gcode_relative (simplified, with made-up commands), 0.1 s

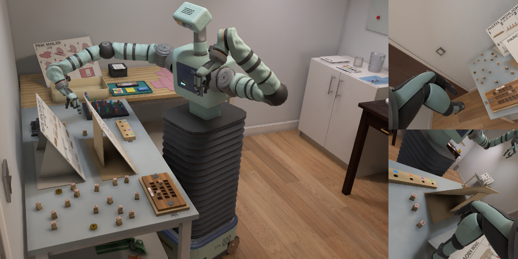R 526 -385 152, 0 0 -100, -23 97 0, 59, tips 13 -10 103, 13 87 105, 5 37 62. L 400 400 472, 0 0 -100, -100 0 0, 10, tips 13 -23 105, 13 -56 106, 6 -36 62. Base. Camera 1321 1347 970, -62 -65 -44, -74 67 5

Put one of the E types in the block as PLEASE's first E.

T1 G91 G1 X-2.5 Y-3.6 Z-1.9 A0.0 B0.0 C0.0 S45.4
T1 M100 (thumb) 0.0 5.4 0.1
T1 M100 (index) 0.0 -4.9 0.3
T2 G91 G1 X0.0 Y0.0 Z0.0 A0.0 B0.0 C0.0 S10.6
